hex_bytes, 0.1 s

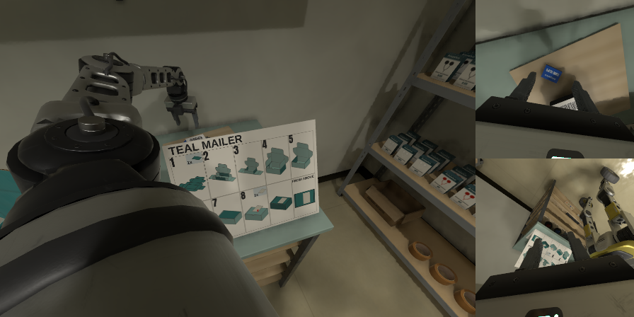R 434 247 -24, -31 88 37, -35 26 -90, 50. L -216 425 679, 3 98 17, 99 0 -14, 71. Base. Head 55 43. Camera 541, 0 68 73, 100 0 0

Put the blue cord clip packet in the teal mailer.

8008008008008008008C47E77FA8647F980082A5AA800800800800800
